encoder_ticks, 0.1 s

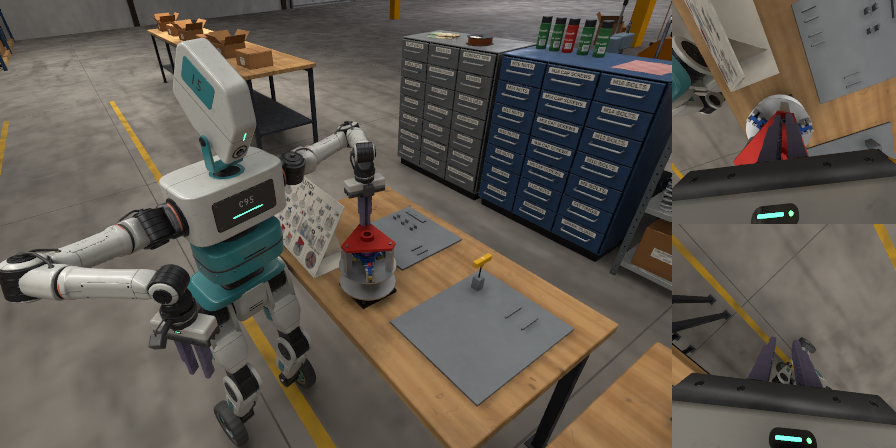R joints 128 66 -121 113 -75 89 -77, 399 -328 1028, 0 0 -100, -86 -50 0, 30. L joints 74 98 -57 137 -76 100 -163, 263 374 1023, 0 0 -100, 40 92 0, 9. Torso joints 385. Base. Camera 1042 -475 1789, -61 56 -56, 70 72 -5
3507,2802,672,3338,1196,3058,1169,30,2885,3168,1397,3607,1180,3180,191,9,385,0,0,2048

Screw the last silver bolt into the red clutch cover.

3507,2802,672,3338,1196,3058,1168,30,2885,3167,1397,3607,1180,3181,192,19,385,0,0,2048
